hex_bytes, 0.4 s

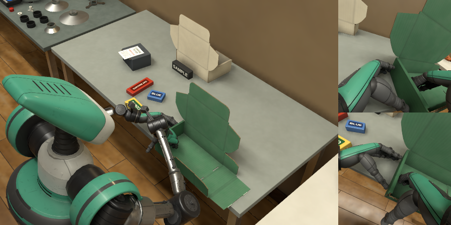R -30 1252 1149, -34 94 4, 74 25 62, 96, tips 15 -12 123, 23 109 123, 6 109 124, -11 109 121, -28 103 103. L 1 1249 1225, 61 49 -62, -74 10 -66, 96, tips 18 11 124, 22 -105 125, 4 -106 125, -13 -106 122, -28 -104 102. Base. Camera 2066, 1 68 73, 100 -1 0

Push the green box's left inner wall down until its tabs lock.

8008008008008008000188008008007FF7E180B7E37E68117F17F380280080080086575F78C7BF8AE7DF0007F580C7FF800800800800800800800800800800800800800800800
